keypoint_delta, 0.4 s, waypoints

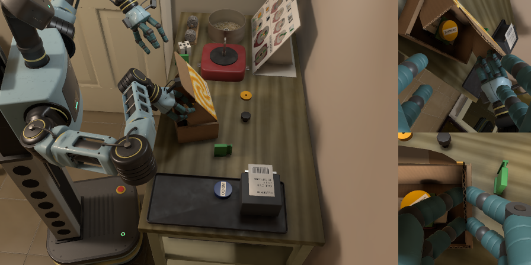R -34 884 805, 71 70 14, 19 0 -98, 0, tips 18 -6 130, 19 6 131, -19 7 131, -19 -5 131. L -142 760 994, 55 71 -44, 47 -70 -54, 71, tips 19 44 131, 19 -44 131, -19 -44 131, -19 44 131. Base. Camera 1040, 0 78 63, 100 0 0

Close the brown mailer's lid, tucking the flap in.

R500500500t500522487i500466475m500465473r500534475 L526499510513442484483465406t500500500i500500500m500500500r500500500 B500500500
